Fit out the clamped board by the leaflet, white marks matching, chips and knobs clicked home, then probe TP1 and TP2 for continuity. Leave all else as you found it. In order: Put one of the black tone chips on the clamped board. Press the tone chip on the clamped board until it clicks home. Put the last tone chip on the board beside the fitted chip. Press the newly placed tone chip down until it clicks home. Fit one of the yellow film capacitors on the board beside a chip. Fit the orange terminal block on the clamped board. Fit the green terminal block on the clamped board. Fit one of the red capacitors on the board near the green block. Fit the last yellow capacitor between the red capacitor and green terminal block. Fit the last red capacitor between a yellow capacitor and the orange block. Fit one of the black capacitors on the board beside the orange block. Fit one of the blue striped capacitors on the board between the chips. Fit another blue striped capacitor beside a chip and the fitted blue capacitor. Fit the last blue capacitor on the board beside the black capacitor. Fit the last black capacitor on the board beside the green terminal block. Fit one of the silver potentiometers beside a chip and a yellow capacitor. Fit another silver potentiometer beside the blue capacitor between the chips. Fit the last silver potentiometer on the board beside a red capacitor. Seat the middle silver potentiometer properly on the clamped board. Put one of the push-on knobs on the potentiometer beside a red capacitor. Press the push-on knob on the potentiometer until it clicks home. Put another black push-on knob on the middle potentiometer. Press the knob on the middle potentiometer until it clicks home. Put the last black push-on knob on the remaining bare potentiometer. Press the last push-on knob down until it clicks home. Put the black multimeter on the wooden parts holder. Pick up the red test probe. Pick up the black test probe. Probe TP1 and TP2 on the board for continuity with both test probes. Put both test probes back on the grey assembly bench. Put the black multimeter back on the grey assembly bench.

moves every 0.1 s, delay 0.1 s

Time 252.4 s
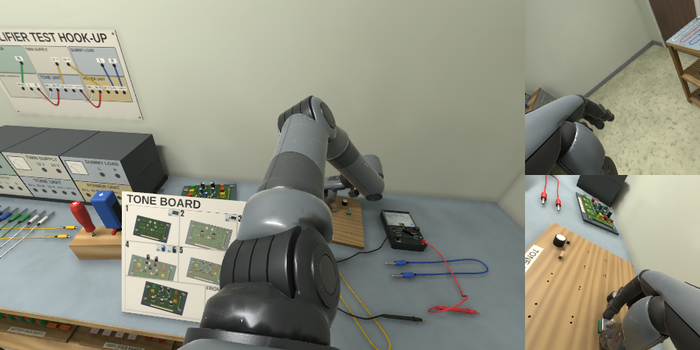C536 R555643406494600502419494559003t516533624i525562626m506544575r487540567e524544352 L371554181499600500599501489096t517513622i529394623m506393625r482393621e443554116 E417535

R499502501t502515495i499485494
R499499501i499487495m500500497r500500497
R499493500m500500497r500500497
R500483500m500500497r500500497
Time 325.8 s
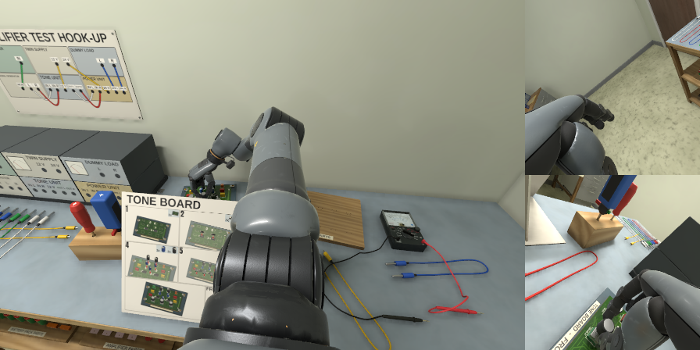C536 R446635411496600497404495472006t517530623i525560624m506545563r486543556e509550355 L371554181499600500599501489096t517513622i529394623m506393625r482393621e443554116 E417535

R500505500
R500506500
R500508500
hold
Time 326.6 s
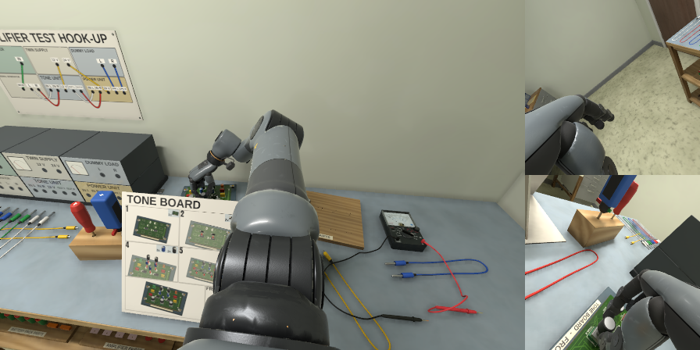C536 R445636411496600498404495473006t517530623i525560624m506545563r486543556e509552355 L371554181499600500599501489096t517513622i529394623m506393625r482393621e443554116 E417535

R500496501
R500494501t501509497
R500493500
R500494499
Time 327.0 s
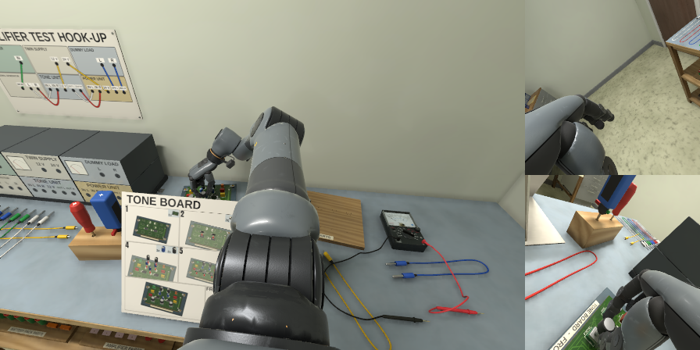C536 R446634411496600497404495472006t517530623i525560624m506545563r486543556e510550354 L371554181499600500599501489096t517513622i529394623m506393625r482393621e443554115 E417535

hold
hold
hold
R500501501497500500500
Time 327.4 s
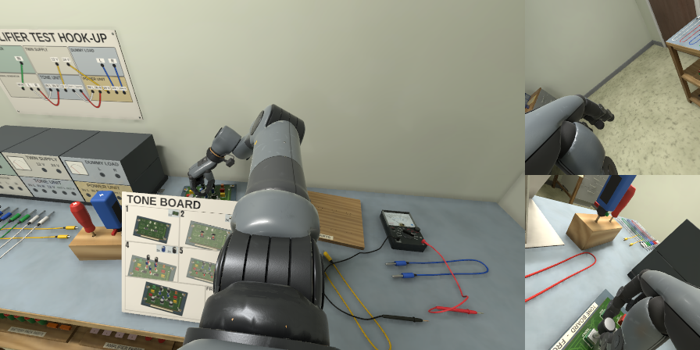C536 R446633411496600498404495472005t516530623i525560624m506545563r486543556e510549354 L371554181499600500599501489096t517513622i529394623m506393625r482393621e443554116 E417535

R501503501494500500500
R500505501495500500500
R500505501497500499500
R500504501
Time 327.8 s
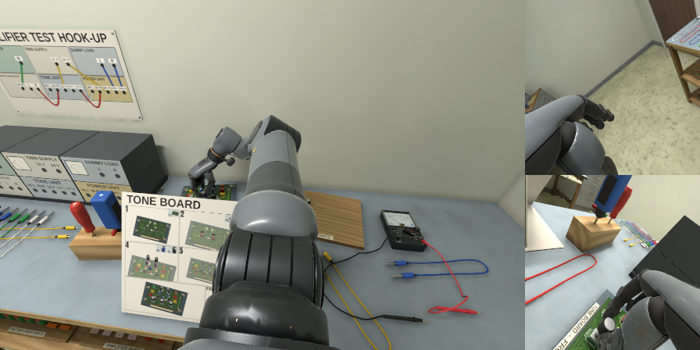C536 R446635411496600491404494473005t516530623i525560624m506545563r486543556e508555355 L371554181499600500599501489096t517513622i529394623m506393625r482393621e443554116 E417535

R500503500
R500503499
R500504500
R500505500
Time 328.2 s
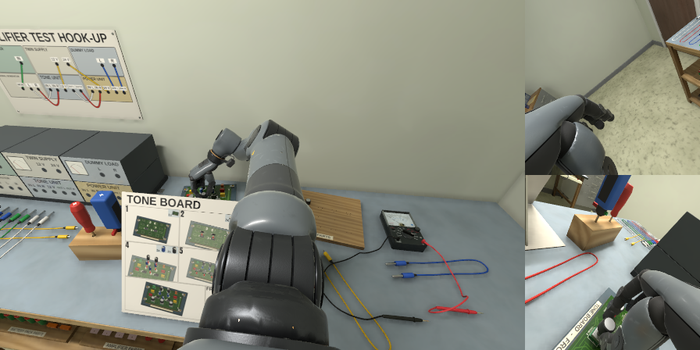C536 R446636411497600491404494473005t516530623i525560624m506545563r486543556e507557355 L371554181499600500599501489096t517513622i529394623m506393625r482393621e443554116 E417535

R500505500
R500503500
hold
hold
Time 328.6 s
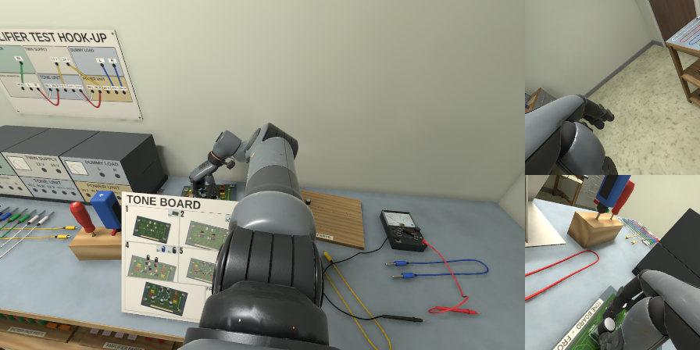C536 R446638411497600491404494473005t516530623i525560624m506545563r486543556e507559355 L371554181499600500599501489096t517513622i529394623m506393625r482393621e443554116 E417535

Rt502507499i500493498
Rt501502500i500498500
Rt500499500i500501500
Rt500499500i500501500
